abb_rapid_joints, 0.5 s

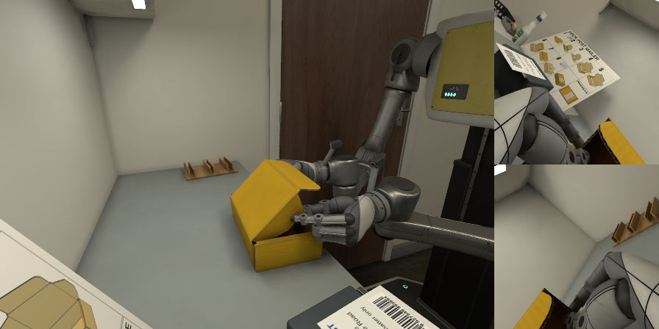R joints 9 9 -34 94 -68 -51 167, 661 -110 99, 91 40 -7, 41 -91 0, 0, tips 17 42 134, 17 60 136, 7 49 67, -11 46 60. L joints 12 10 -37 92 -66 -49 167, 670 78 95, 87 -49 -9, -49 -87 -1, 0, tips 17 -41 134, 17 -59 136, 7 -48 68, -12 -46 60. Torso joints 764. Base. Camera 892 441 343, -30 -90 -32, -95 32 -2
T_ROB_R: MoveAbsJ [9.2,8.6,-34.2,94.0,-68.3,-51.3,166.7], vmax, fine, tool0;
T_ROB_R: g_MoveTo 0.0;
T_ROB_R: Set_thumb [17.2,42.1,133.6];
T_ROB_R: Set_index [17.2,59.9,136.2];
T_ROB_R: Set_middle [6.9,48.9,67.5];
T_ROB_R: Set_ring [-10.7,46.4,59.8];
T_ROB_L: MoveAbsJ [11.9,10.0,-37.1,91.9,-65.8,-48.8,167.1], vmax, fine, tool0;
T_ROB_L: g_MoveTo 0.0;
T_ROB_L: Set_thumb [16.9,-40.8,134.1];
T_ROB_L: Set_index [17.3,-59.4,136.2];
T_ROB_L: Set_middle [7.0,-48.3,68.3];
T_ROB_L: Set_ring [-11.5,-46.2,60.1];
Set_torso [764.2];
Set_base [0.0,0.0,0.0];

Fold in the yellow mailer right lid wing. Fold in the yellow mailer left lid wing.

T_ROB_R: MoveAbsJ [8.7,9.6,-34.1,94.7,-66.9,-49.9,166.1], vmax, fine, tool0;
T_ROB_R: Set_thumb [22.2,60.2,126.7];
T_ROB_R: Set_index [22.7,34.7,125.4];
T_ROB_R: Set_middle [6.9,48.5,67.7];
T_ROB_R: Set_ring [-10.7,46.4,59.7];
T_ROB_L: MoveAbsJ [11.4,11.4,-36.5,93.6,-63.8,-47.3,165.9], vmax, fine, tool0;
T_ROB_L: g_MoveTo 0.1;
T_ROB_L: Set_thumb [17.0,-42.9,133.5];
T_ROB_L: Set_index [18.0,-56.8,135.4];
T_ROB_L: Set_middle [7.0,-47.8,68.6];
Set_base [-0.1,0.1,0.0];
